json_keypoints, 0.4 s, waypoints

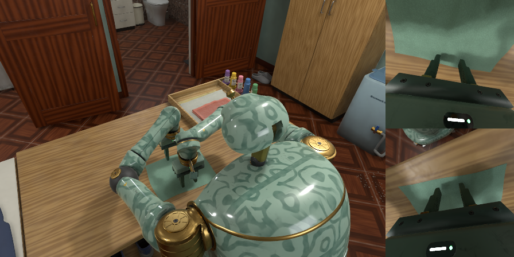R 397 52 26, -1 -1 -100, 11 99 -1, 44. L 552 35 26, -2 0 -100, 11 99 0, 44. Base. Camera -111 364 795, 64 -42 -64, -54 -84 0
{"right": {"points": [398.6, 52.4, 146.4, 394.0, 19.9, 26.7, 401.0, 83.5, 26.2]}, "left": {"points": [554.0, 34.0, 146.2, 555.4, 66.4, 26.4, 548.4, 2.6, 26.2]}, "base": [0.0, 0.0, 0.000]}

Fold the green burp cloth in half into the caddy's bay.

{"right": {"points": [398.5, 52.8, 133.4, 394.2, 20.4, 13.6, 401.1, 84.0, 13.2]}, "left": {"points": [552.6, 33.6, 133.0, 555.1, 67.0, 13.2, 548.1, 2.3, 12.7]}, "base": [-0.1, 0.7, 0.000]}
